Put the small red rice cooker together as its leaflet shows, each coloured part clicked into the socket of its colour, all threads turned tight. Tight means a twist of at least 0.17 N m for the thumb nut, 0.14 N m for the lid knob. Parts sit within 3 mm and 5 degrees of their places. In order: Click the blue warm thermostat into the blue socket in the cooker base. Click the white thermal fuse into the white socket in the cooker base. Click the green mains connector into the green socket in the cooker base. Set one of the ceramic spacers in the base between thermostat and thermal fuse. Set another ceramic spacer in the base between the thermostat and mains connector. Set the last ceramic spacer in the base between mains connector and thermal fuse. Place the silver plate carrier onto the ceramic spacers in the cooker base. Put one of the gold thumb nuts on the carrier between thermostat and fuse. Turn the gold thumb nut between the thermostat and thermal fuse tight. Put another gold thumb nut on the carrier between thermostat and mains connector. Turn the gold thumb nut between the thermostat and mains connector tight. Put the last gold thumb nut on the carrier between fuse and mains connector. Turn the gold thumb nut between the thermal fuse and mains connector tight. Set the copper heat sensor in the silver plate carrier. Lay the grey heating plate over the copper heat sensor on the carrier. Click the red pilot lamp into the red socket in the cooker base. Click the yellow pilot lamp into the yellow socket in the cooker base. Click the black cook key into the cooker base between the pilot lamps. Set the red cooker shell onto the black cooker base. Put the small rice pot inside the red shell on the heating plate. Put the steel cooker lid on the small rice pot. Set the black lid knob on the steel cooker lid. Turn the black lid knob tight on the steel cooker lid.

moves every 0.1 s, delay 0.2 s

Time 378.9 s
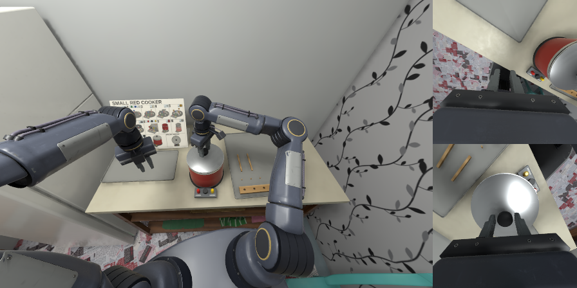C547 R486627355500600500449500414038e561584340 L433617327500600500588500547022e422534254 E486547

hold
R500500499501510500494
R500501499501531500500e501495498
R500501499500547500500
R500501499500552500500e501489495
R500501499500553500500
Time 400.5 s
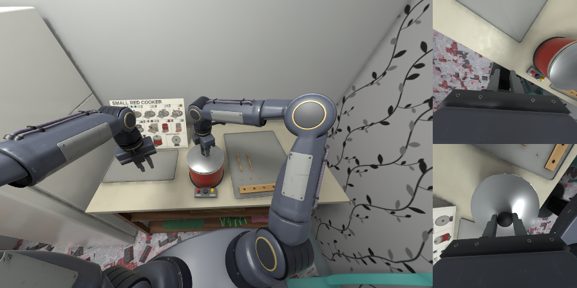C547 R486627355500600500550500413033e552549317 L433617328500600500588500547022e422534254 E486547

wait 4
R500499499500500500510
R500499499500500500509
hold
hold
R501500499
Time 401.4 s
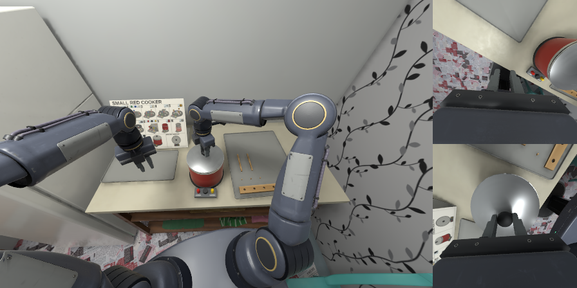C547 R486627355500600500549500413036e552549317 L433617327500600500588500547022e422534254 E486547

hold
R500500499500488500500
R500500499500466500500
R500501499500452500500
R500501499500447500500e507511511
R500500499500447500500
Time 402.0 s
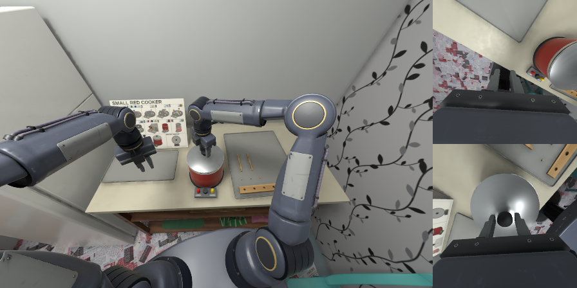C547 R486628355500600500568500427042e553550318 L433617327500600500588500547022e422534254 E486547

R501499499500447500500
R500499499500447500500e506512510
R500499499500446500500
R500499500500446500500
R500499499500447500500e505513511
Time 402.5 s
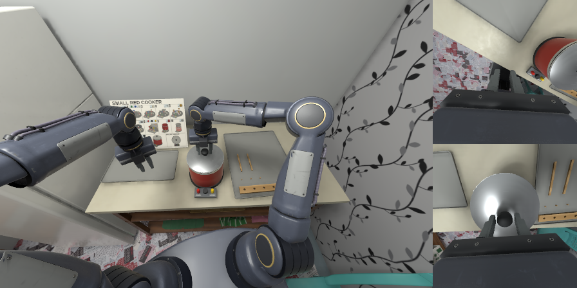C547 R486628355500600500598500518042e556556323 L433617327500600500588500547022e422534254 E486547

R500500499500446500500
R501500499500447500500e505514511
R500499498501446500500
R500499499501447500500
R500500499500446500500e503516510
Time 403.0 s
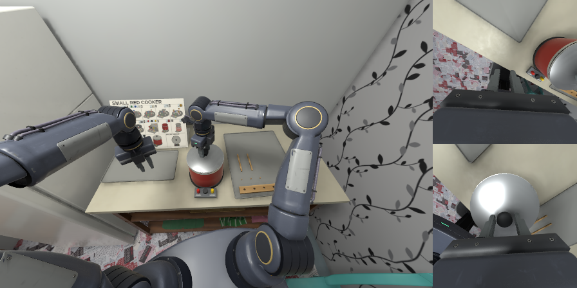C547 R486628355500600500546500589042e559562329 L433617327500600500588500547022e422534254 E486547

R501500499500446500500
R501499499500447500500e502516510
R500499499500446500500
R500500499500447500500
R500499499500446500500e500515509
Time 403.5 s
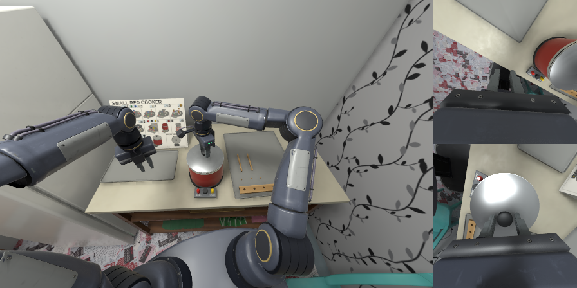C547 R486627355500600500441500581042e561570333 L433617327500600500588500547022e422534254 E486547

R500499499501446500500
R500500499501448500500e500515508
R500500498500446500500
R500499499500446500500
R500499499500447500500e498514506
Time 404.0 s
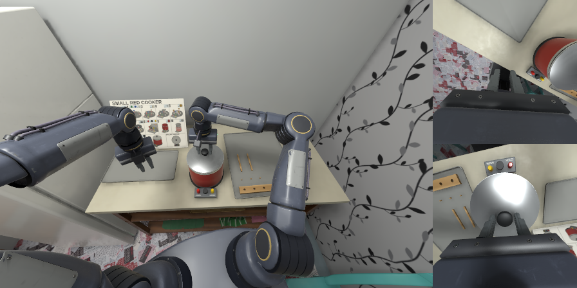C547 R486628355500600500400500495042e562578338 L433617327500600500588500547022e422534254 E486547

R500499499500447500500
R501500499500458500500
R501499499500480500500e499506503
hold
hold
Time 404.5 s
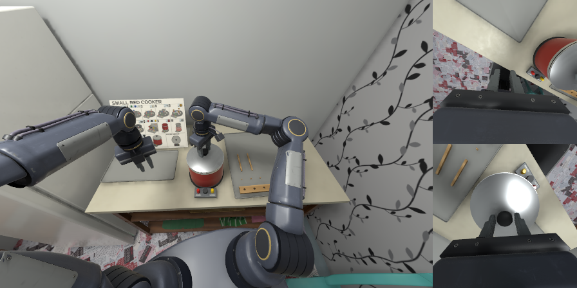C547 R486627355500600500446500416042e561583340 L433617327500600500588500547022e422534253 E486547

hold
R500499499500500500484
hold
hold
hold
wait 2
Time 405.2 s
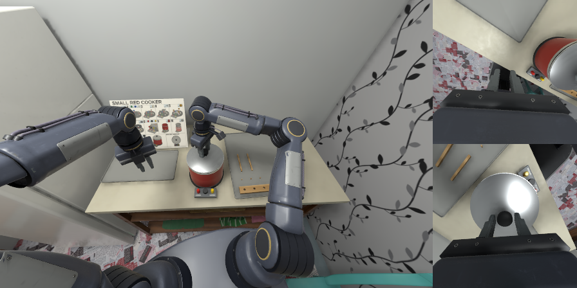C547 R486627355500600500450500413042e561584341 L433617327500600500588500547022e422534254 E486547

R500500499501512500500
R500501499501532500500
R500501499500546500490e501491496
R500501499500549500500
R500501499500542500500e500492496
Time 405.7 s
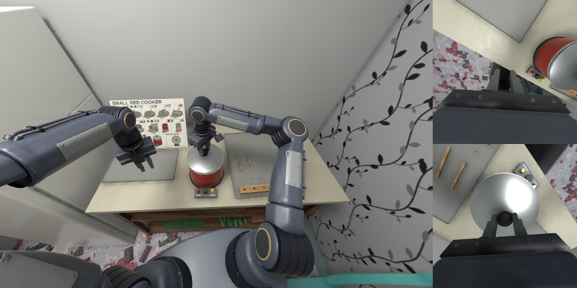C547 R486627355500600500432500427033e561582340 L433617327500600500588500547022e422534254 E486547

R500501499500529500500
R500501499500520500500
R500501499500517500500
R500501499500517500500
R500501499500516500500
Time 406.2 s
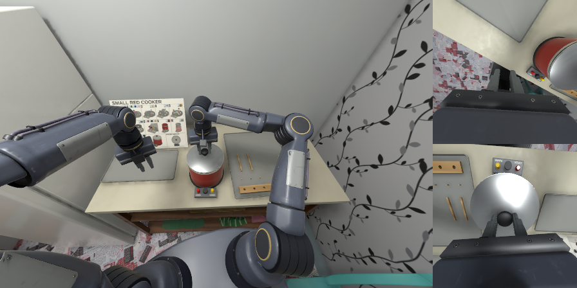C547 R486627355500600500401500485033e562578338 L433617327500600500588500547022e422534254 E486547

R500501499500524500500e499497499
R500501499500538500500
R500501499500546500500e498490495
R500501499500549500500
R500501499500543500500
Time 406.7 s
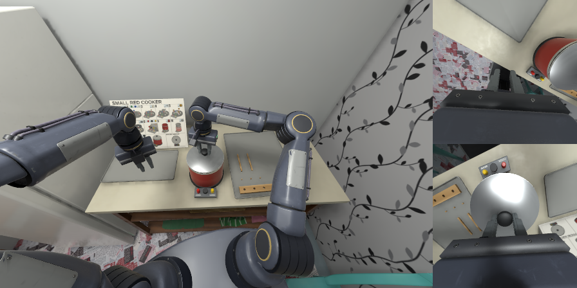C547 R486627355500600500405500531033e561574336 L433617327500600500588500547022e422534254 E486547

R500501499500530500500e498494497
R500501499500520500500
R500501499500517500500
R500501499500517500500
R500501499500516500500
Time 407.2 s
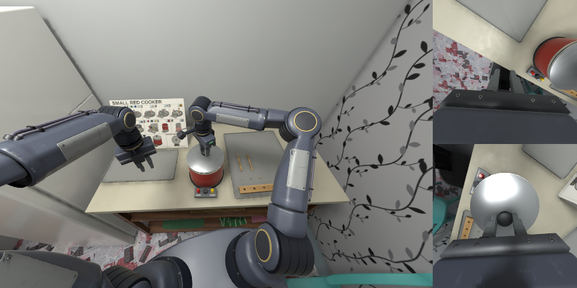C547 R486627355500600500445500583033e561569333 L433617327500600500588500547022e422534254 E486547

R500501499500524500500
R500501499500538500500e497493496
R500501499500546500500
R500501499500549500500
R500501499500551500500e496490493
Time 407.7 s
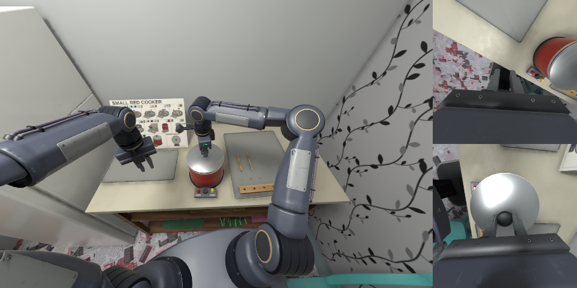C547 R486627355500600500488500599033e560566331 L433617327500600500588500547022e422534254 E486547

R500501499500550500500
R500502499500543500500
R500505499500530500500
R500507499500521500500
R500509499500518500500
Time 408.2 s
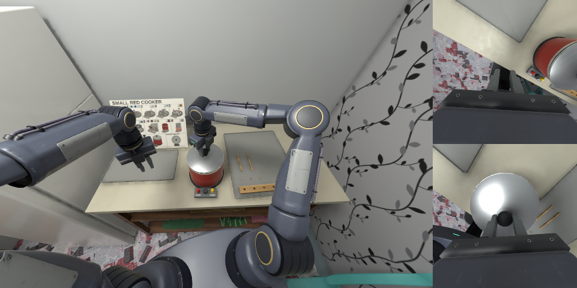C547 R486627355500600500570500571033e558559326 L433617328500600500588500547022e422534254 E486547

R500510499500518500500e499502502
R500510499500519500500
R500510499499518501500
R500510499500518500500
R500510499500519500500
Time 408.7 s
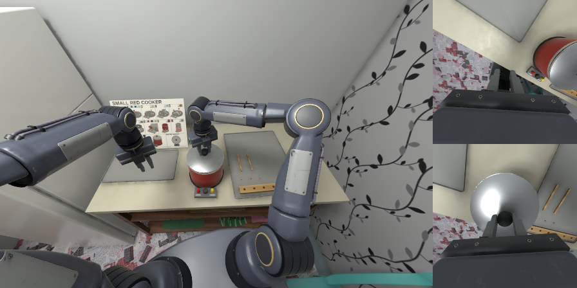C547 R486628355500600501592500540033e557557325 L433617328500600500588500547022e422534254 E486547

R500510499499518500500
R500510499499517500500
R500510499500518500500
R500500500500496500500
hold
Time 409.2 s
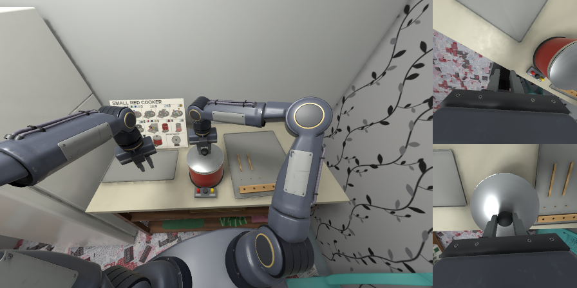C547 R486628355500600500600500507033e555555323 L433617328500600500588500547022e422534255 E486547

hold
hold
hold
hold
hold
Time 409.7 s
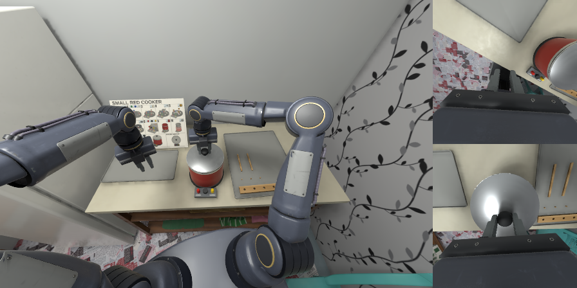C547 R486627355500600501599500510033e555555323 L433617327500600500588500547022e422534254 E486547

R500501498
R500506498
R500511498500502500500
R500511498500509500500
R500511498499514500500
R500511499499510500500
hold
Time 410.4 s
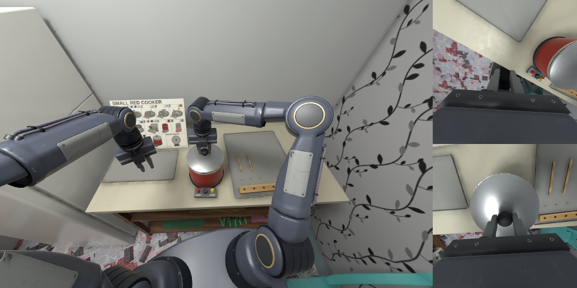C547 R485628356500600501600500502033e555554323 L433617328500600500588500547022e422534254 E486547

hold
R501513500499505500500e501505505
R501514500499508500500e501505505
R501514500499506500500 L500500500
hold
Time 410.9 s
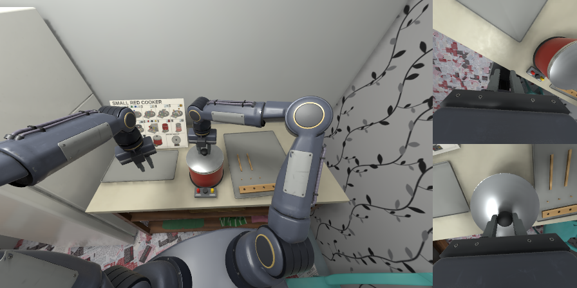C547 R485628356500600501600500493033e555554323 L433617328500600500588500547022e422534255 E486547

hold
hold
R501507500499501500510
R501500500
R501499499
R501497499500501500500
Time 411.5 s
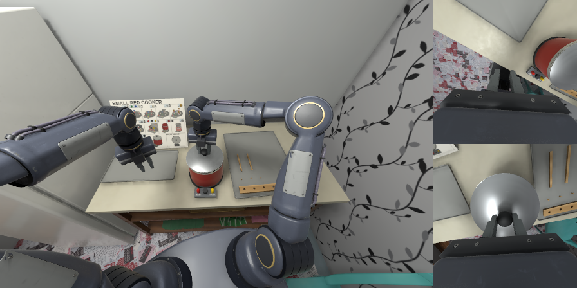C547 R485628355500600500600500490033e555554322 L433617328500600500588500547022e422534254 E486547

R501489498
R503480498
R515476495500498500500
R530477491500496500500
R543482487500495500500e531486471
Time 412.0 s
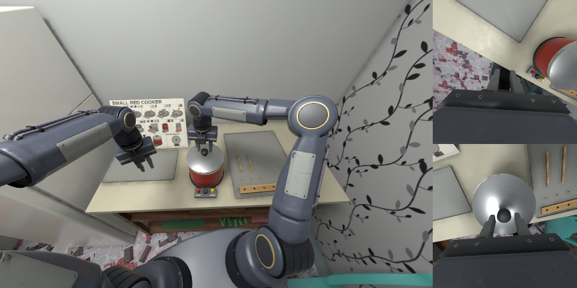C547 R487622355500600500599500490043e555552320 L433617327500600500588500547022e422534254 E486547

R549488485500495500500e533486465
R551493485500495500500e529486460
R550496485500494500500
R547499486500494499500
R541502488500495499500
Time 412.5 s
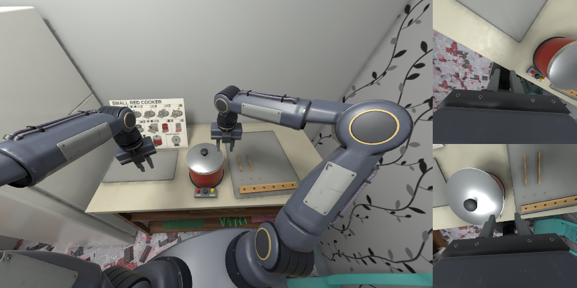C547 R511615348500600501600500499043e570544302 L433617327500600500588500547022e422534254 E486547

R528507492
R513510496500499500500
R505508498
R503504498
hold
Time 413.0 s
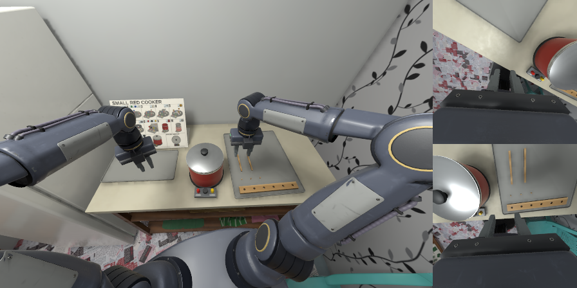C547 R526618344500600501600500505043e574539285 L433617328500600500588500547022e422534254 E486547

hold
R500500499
hold
hold
hold
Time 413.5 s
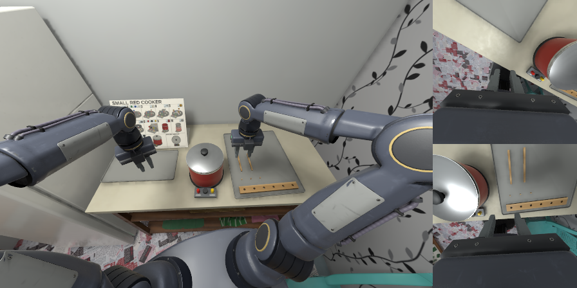C547 R526619344500600501600500505043e574539285 L433617328500600500588500547022e422534254 E486547

hold
hold
hold
hold
hold
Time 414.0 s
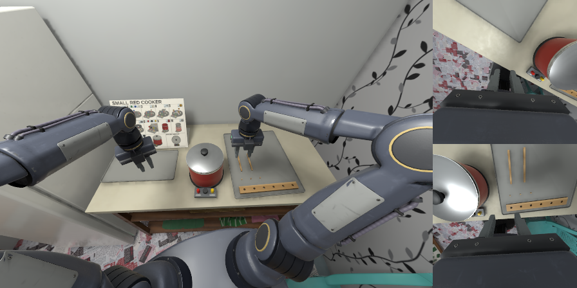C547 R526619344500600501600500505043e574539285 L433617328500600500588500547022e422534254 E486547

done
